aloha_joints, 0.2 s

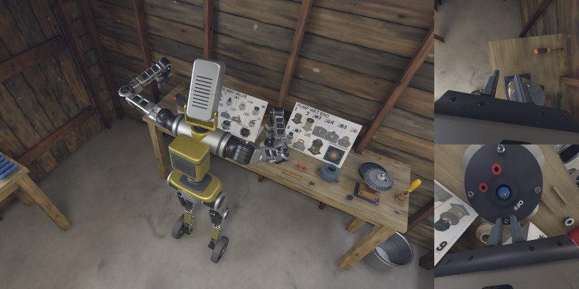R joints 51 29 -42 78 -129 105 153, 519 -230 113, -1 0 -100, -83 56 1, 17. L joints 121 87 -105 103 -107 103 83, 380 531 313, 12 36 -93, 95 -32 0, 32. Torso joints 465. Base. Camera -701 -493 1352, 58 32 -75, 50 -86 2
[2.109, 1.516, -1.838, 1.801, -1.875, 1.796, 1.445, 0.29, 0.890, 0.507, -0.737, 1.363, -2.255, 1.828, 2.673, 0.16, 0.465, 0.000, 0.000, 0.000]

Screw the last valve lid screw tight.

[2.109, 1.516, -1.838, 1.802, -1.875, 1.796, 1.445, 0.29, 0.928, 0.518, -0.740, 1.385, -2.230, 1.876, 2.630, 0.15, 0.465, 0.000, 0.000, 0.000]
